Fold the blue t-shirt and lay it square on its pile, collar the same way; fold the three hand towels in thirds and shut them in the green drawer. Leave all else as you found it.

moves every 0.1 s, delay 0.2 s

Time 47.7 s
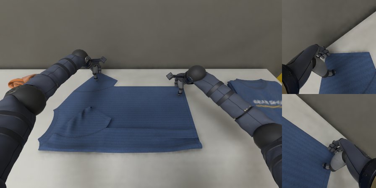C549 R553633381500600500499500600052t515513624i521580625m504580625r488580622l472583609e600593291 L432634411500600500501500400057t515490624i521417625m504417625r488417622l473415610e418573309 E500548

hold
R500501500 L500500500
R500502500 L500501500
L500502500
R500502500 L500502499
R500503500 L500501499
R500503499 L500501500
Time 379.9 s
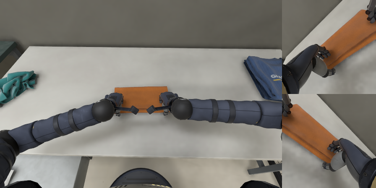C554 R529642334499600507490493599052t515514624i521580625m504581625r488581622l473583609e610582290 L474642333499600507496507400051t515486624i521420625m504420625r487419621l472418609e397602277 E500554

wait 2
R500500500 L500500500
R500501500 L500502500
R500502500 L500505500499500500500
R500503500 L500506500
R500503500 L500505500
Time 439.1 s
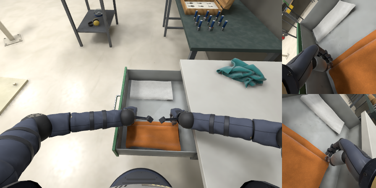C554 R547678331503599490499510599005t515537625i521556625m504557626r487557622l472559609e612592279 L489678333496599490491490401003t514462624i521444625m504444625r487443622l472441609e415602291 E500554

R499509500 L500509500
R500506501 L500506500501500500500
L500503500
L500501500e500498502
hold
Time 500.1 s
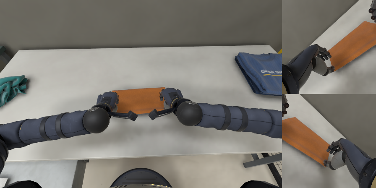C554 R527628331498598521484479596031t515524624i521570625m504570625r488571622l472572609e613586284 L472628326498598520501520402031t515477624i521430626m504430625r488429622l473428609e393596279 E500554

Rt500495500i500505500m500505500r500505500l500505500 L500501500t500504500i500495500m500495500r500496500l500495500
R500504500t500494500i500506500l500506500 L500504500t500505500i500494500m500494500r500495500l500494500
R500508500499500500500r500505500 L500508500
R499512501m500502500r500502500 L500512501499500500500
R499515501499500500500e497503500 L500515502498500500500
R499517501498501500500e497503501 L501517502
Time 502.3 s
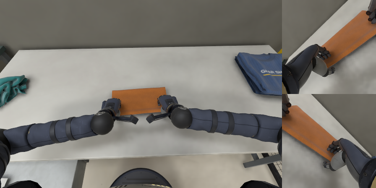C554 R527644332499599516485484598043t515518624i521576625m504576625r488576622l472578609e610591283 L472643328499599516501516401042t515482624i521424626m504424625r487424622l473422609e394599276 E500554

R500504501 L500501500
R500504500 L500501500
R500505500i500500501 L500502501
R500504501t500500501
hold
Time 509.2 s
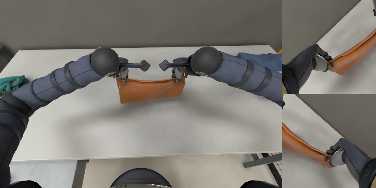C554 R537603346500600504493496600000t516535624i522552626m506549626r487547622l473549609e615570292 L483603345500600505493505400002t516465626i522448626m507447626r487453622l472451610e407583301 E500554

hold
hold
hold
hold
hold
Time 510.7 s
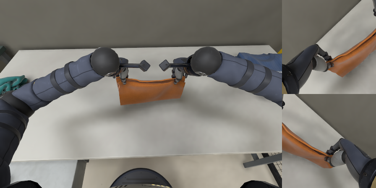C554 R537603346500600504493496600000t516535624i522552626m506549626r487547622l473549609e615570292 L483603345500600505493505400002t516465626i522448626m507447626r487453622l472451610e407583301 E500554

hold
hold
hold
hold
hold
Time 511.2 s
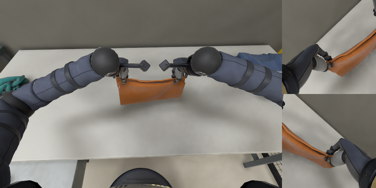C554 R537603346500600504493496600000t516535624i522552626m506549626r487547622l473549609e615570292 L483603345500600505493505400002t516465626i522448626m507447626r487453622l472451610e407583301 E500554

B500500503
B500500509
B500500516
B500500523
L498500500e497497500 B500500530
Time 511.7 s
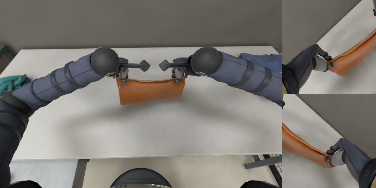C554 R537603346500600504493496600000t516535624i522552626m506549626r487547622l473549609e615570291 L483603345500600505493504400002t516465626i522448626m507447626r487453622l472451610e408583301 E500554

B500500536
R499500500 B500500542
B500500547
Lt505456477i496524488m498514493 B500500552
R499499499 B500500557
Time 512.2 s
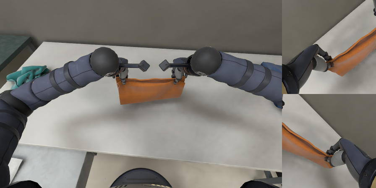C554 R537603346500600504493496600000t517535624i522552626m506549626r487547622l473549609e616570290 L483603345500600505493504400002t516465625i522449626m507447626r487453622l472451610e408583303 E500554

L499500499 B500500563
R499499500 Lt505457477i496525487m504513494 B500500567
B500500571
R499500500 B500500574
Li496526487 B500500577
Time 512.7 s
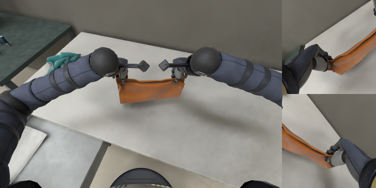C554 R537603346500600504493496600000t517535624i521552626m506549626r487547622l473549609e616570289 L483603345500600504493504400000t515464625i522448626m501449626r487453622l472451610e409583303 E500554

Lt506457477 B500500579
B500500581
L499499500 B500500582
B500500583
B500500584
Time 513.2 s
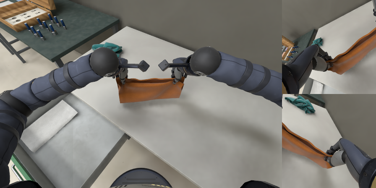C554 R537603346500600504493496600000t518535624i521552626m506548626r487547622l473549609e616570288 L483603345500600504493504400000t514464625i522449626m501449626r487453622l472451610e409583303 E500554

B500500584
Lt507457477 B500500583
B500500582
Lm504514493 B500500580
B500500578
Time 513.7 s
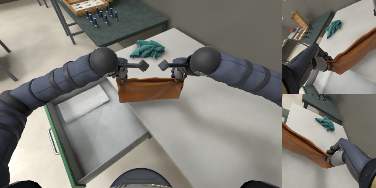C554 R537603346500600504493496600000t519535624i521552626m506548625r487547622l473549609e616570288 L482603345500600504493504400000t512463625i522449626m501449626r487453622l472451610e409583303 E500554

Lt508457477 B500500575
B500500571
Lm502515492 B500500567
L501500499 B500500563
B500500559
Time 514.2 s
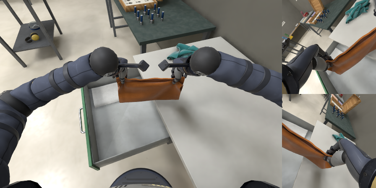C554 R537603346500600504493496600000t520535624i521552626m505547625r487547622l473549609e616570289 L482603345500600504493504400000t512463625i522449626m503448627r487453622l472451610e409583303 E500554

B500500553
B500500548
R501499499 B500500542
B500500536
L501499500 B500500530
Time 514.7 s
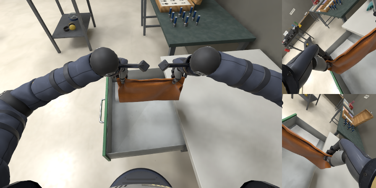C554 R537603346500600504493496600000t520536624i521552626m505546625r487547622l473549609e615570290 L483603345500600504493504400000t511462625i522450626m504447627r487453622l472451610e408583302 E500554

R501500500 B500500524
B500500517
R502500500 L501500500 B500500511
hold
hold
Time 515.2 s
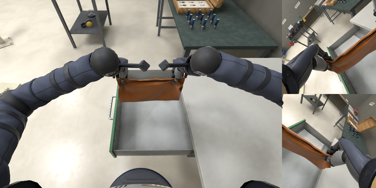C554 R537603346500600504493496600000t521536624i521552626m505546625r487547622l473549609e615570291 L483603345500600504493504400000t511462625i522450626m504447627r487453622l472451610e407583301 E500554

hold
B500500500
hold
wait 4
R501505499 L501505499
R501510498 L502511498
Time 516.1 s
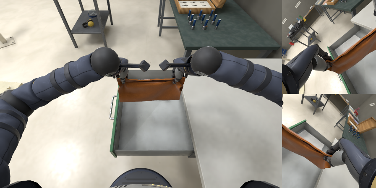C554 R537603346500600504493496600000t521536624i521552626m505546625r487547622l473549609e615570292 L483603345500600505493504400000t511462625i522450626m504447627r487453622l472451610e407583301 E500554

R503516496 L503516497
R504519496 L503519496
R503521496 L503521496
R503522495 L503521496
R502522495 L502522496499500500500
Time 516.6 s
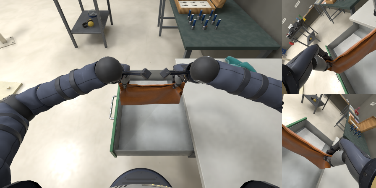C554 R539610344500600504493496600000t521536624i521552626m505546625r487547622l473549609e616572289 L484610344500600504493504400000t511462625i522450626m504447627r487453622l472451610e407586299 E500554

R502521496 L502521497
R502521496 L502522497
R502521496 L502521496
R501521496499500500500 L501521496e498506494
R500522497 L500522497499500500500
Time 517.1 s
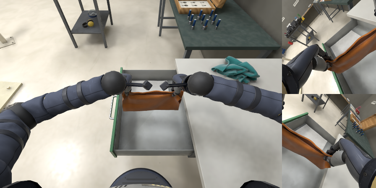C554 R540624342500600504493496600000t521536624i521552626m505546625r487547622l473549609e617578284 L486624342500600504493503400000t511462625i522450626m504447627r487453622l472451610e407593295 E500554

R499522497499500500500e499505498 L499522497
R500522497499500500500 L500522497499500500500
R500521497499500500500 L500522498498500500500
R500522497498500500500 L500522498
R500522497 L500521497499500500500
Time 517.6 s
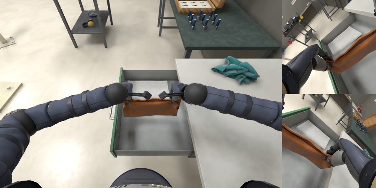C554 R540635340500600502493498600000t521536624i521552626m505546625r487547622l473549609e617581283 L486635340500600502493502400000t511462625i522450626m504447627r487453622l472451610e407596292 E500554

R500521498499500500500 L500521496498500500500
R500521497499500500500 L500521496
R500521496498500500500 L499521496499500500500
R500520494497500500500 L500520495498500500500e499503496
R500519493497500500500 L500520493496500500500
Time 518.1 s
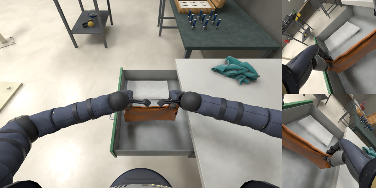C554 R540647339500600499493501600000t521536624i521552626m505546625r487547622l473549609e615586281 L486647339500600499493499400000t511462625i522450626m504447627r487453622l472451610e407600288 E500554

R500519490496500500500 L500519491496500500500
R500519489496500500500 L500519489496500500500
R500518488496500500500e499503499 L500518487496500499500
R500517487496500500500 L500517487496500500500
R500516486496500500500 L499516487496500500500
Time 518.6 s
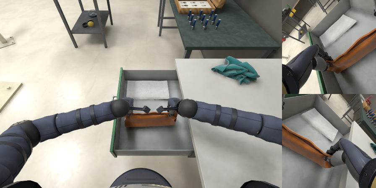C554 R540658334500600492493508599000t520536624i521552626m505546625r487547622l473549609e614590279 L486658334500600492493492401000t511462625i522450626m504447627r487453622l472451610e408603285 E500554

R500516485496500500500 L500515486495500500500
R500515485495500500500 L500515484495500500500
R500515484495500500500 L500515483496500500500
R500514483496500500500 L499514484496500500500
R500514483496500500500 L499514484496500500500e499503496
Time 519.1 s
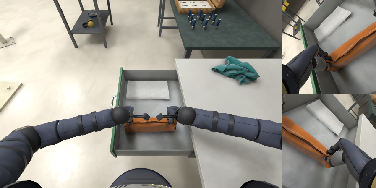C554 R540666326500599484493516598000t520535624i521552626m505546625r487547622l473549609e613592278 L486666325500599484493484402000t511463625i522450625m504447627r487453622l472451610e408606282 E500554

R500513484496500500500 L500514483496500500500
R500513483496500500500 L500513483496500500500
R500512482496500500500 L500513482495500500500
R500512482496500500500 L500512482495500500500
R500512482496500500500 L500511482496500500500
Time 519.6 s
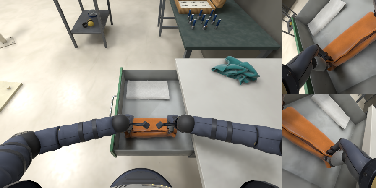C554 R540674315500597476493524597000t520535624i521552626m505546625r487547622l473549609e613596274 L486675315500597475493475403000t511463625i522451625m504448627r487453622l472451610e408609277 E500554

R500511482495500500500e500501497 L500511481496500500500
R500510480495499500500e501501497 L500510481496500500500
R500509482496499500500e501502496 L500509482496500500500
R500507485497500500500e501502496 L499507485496500500500
R500504490498500500500 L499504489
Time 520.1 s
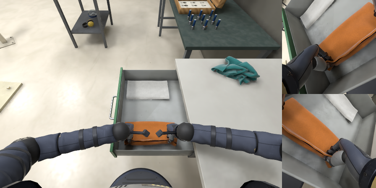C554 R540680305500595468493532595000t520535624i521552626m505546624r487547622l473549609e613597272 L486680305500595469493469405000t511463625i522451625m504448627r487453622l472451610e408611274 E500554

R500502494498500500500 L500502494
hold
hold
hold
R500497500t500536482i497478489m500493495r500502500l499502501 L500497500499500500500t508461480i497520490m501513493r500498500l500498500
R500493500t497519492i499493496m499505499r500508500l498509501 L500493499t506480491i499502498m500502496r500492500l499492501
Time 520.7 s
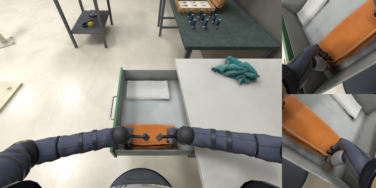C554 R540682301500594466493534594000t520535624i521552626m505546624r487547622l473549609e613598271 L486682301500594466493466406000t511463625i522451625m504448627r487453622l472451610e407612272 E500554

R500489499t495498499i500510500m499517501r499521502l499515501 L500490499499501500500t504503499i499489500m499488500r500483500l499485501
R500487498499501500500t494491500i500510499m498518501r500515500l500516500 L500488499498501500500t503512500i499484501m498488500r499479502l500485500
R500486499t494488501i499514499m498516501r501508499l501510500 L500486499t504514501i499482500m499488499r500487500
R500486500t496490501i499511499r501505499l501507499 L500485500t502511500i499488499l501494499
R500486501t499497500i499506500 L500486501t501504500i500497499m500497499l501495499e498495506
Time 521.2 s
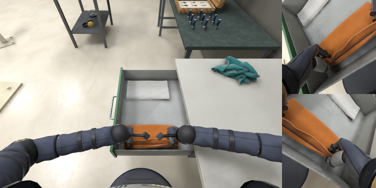C554 R540677301500594465493535593010t517534624i521559626m505560625r487563623l472563610e615596271 L486678301500593464492464407010t514465624i521441626m504438626r487438622l471438610e406611273 E500554

R500486501i500501500m500501500 L500486502t500500499i500502500
R500486502t501501500i500498500 L500486502t500499500m500501500
R500487502m500499500 L500486502
R500487502i500499500 L500487502501500500500
R500487503501500500500 L500487503
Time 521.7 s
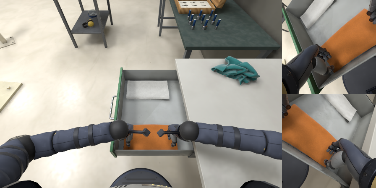C554 R540670301500594465494535593027t514526624i521568625m504568625r488568622l472569609e616594271 L486670301500593464492464407027t515474624i521432626m504432625r487432622l473430609e405609275 E500554

R500487504502500500500 L500487504502500500500
R500487505502500500500 L500487506502500500500
R500487506502500500500 L500488507502500500500
R500488507502499500500e502493505 L500488507502500500500
R500488508502499500500 L500488507502500500500
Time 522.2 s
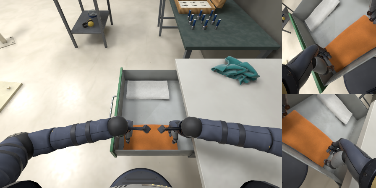C554 R540662303500594467494533594026t515526624i521567625m504567625r488568622l472569609e618591272 L486662304500594466493466406026t515474624i521433626m504432625r487432622l473430609e405607277 E500554

R500488508502500500500 L500488507502500500500
R500488508502500500500 L500488507502500500500
R500489507502500500500 L500488508502500500500
R500489507502500500500 L500489508502500500500
R500489508502500500500 L500489508502500500500e501494508
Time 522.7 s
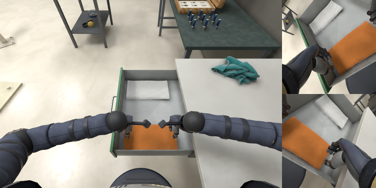C554 R540655308500596471493529596026t515526624i521567625m504567625r488568622l472569609e619588274 L486655308500596471493471405026t515474624i521433626m504432625r487432622l473430609e405605280 E500554

R500489508502500500500 L500489508502500500500
R500489508503500500500 L500490508502500500500
R500489509 L500490508503500500500
R500489509502500500500 L500489509
R500490510502500500500 L500489510502500500500
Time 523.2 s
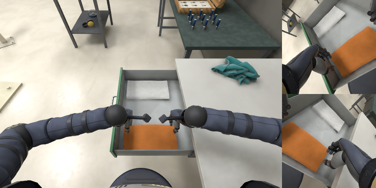C554 R540650312500597475493525597026t515526624i521567625m504567625r488568622l472569609e619586275 L486650312500597474493474404026t515474624i521433626m504432625r487432622l473430609e405603283 E500554

R500491510502500500500 L501491510502500500500
R500493508502500500500 L501493507502500500500
R500495505 L500495505
R500497502501500500500 L500497503501500500500
hold
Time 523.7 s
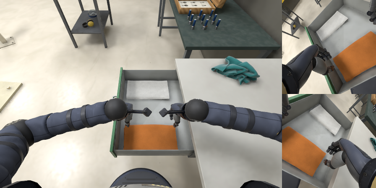C554 R540645317500598479493521597026t515526624i521567625m504567625r488568622l472569609e619585277 L486645317500598478493478403026t515474624i521433626m504432625r487432622l473430609e405601285 E500554

hold
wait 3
L499500499
hold
hold
hold
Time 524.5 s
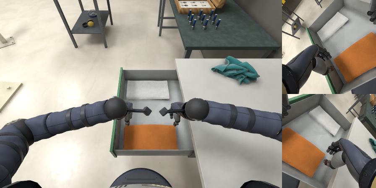C554 R540644318500598479493520598026t515526624i521567625m504567625r488568622l472569609e619585277 L486644318500598479493479403026t515474624i521433626m504432625r487432622l473430609e405601286 E500554

B504500500
B517500500
L500501501 B533500500
B543500500
B544500500
B537500500
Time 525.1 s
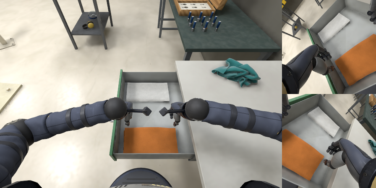C554 R540643319500598480493520598026t515526624i521567625m504567625r488568622l472569609e619585280 L486644319500598480493480402026t515474624i521433626m504432625r487432622l473430609e405601288 E500554

B522500500
hold
hold
hold
hold
